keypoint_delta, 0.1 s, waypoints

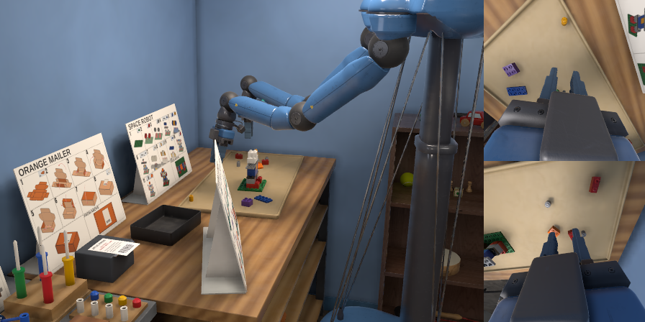R 31 560 2317, 0 100 0, 18 0 98, 30. L -93 564 1923, -22 96 -14, -51 0 86, 27. Base. Camera 706, 0 28 96, 100 0 0

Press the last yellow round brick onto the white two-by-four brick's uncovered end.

R500500500 L458550445481492520451492509 B501499500
